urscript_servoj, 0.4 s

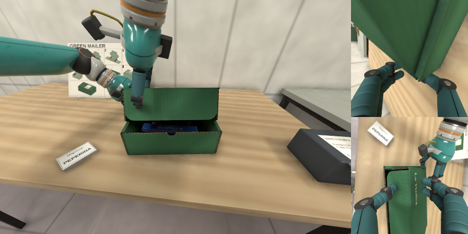R joints 87 29 -69 102 60 -78 87, 465 84 170, 37 26 -89, 92 3 39, 49, tips 0 -34 145, 12 32 146, -12 32 146. L joints 66 41 -57 57 115 -60 -67, 590 104 60, 8 -71 -70, -19 68 -71, 22, tips 0 20 145, 12 -19 147, -12 -19 146. Torso joints 480. Base. Head 0 33. Camera 197 0 275, 84 0 -54, 0 -100 0
servoj([1.5178, 0.5022, -1.2079, 1.7854, 1.0509, -1.3561, 1.5166]) # right
rq_move(156) # right
set_thumb([0.000, -0.034, 0.145]) # right
set_index([0.012, 0.032, 0.146]) # right
set_middle([-0.012, 0.032, 0.146]) # right
servoj([1.1491, 0.7100, -1.0018, 0.9882, 2.0057, -1.0467, -1.1728]) # left
rq_move(210) # left
set_thumb([0.000, 0.020, 0.145]) # left
set_index([0.012, -0.019, 0.147]) # left
set_middle([-0.012, -0.019, 0.146]) # left
set_torso([0.480])
set_base([0.000, 0.000, 0.0000])
set_head([-0.0004, 0.5765])

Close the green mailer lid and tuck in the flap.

servoj([1.4581, 0.4911, -1.2977, 1.8741, 0.8206, -1.3398, 1.6337]) # right
rq_move(162) # right
set_thumb([0.000, -0.031, 0.145]) # right
set_index([0.012, 0.033, 0.146]) # right
servoj([1.1492, 0.7094, -1.0020, 0.9869, 2.0057, -1.0468, -1.1723]) # left
